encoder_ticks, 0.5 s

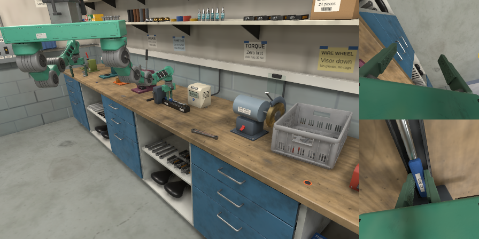R joints 24 40 14 35 145 108 84, 580 -490 47, 0 0 -100, -61 79 0, 23. L joints 1 38 59 12 126 140 125, 624 245 294, 0 0 -100, 0 100 0, 104. Torso joints 438. Base. Camera -1385 -580 731, 91 1 -41, -2 -100 -5
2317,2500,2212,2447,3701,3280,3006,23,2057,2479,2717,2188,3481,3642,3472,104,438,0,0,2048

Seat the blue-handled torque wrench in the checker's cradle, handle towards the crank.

2316,2494,2213,2450,3702,3278,3007,34,2058,2478,2719,2187,3480,3643,3471,104,438,0,0,2048
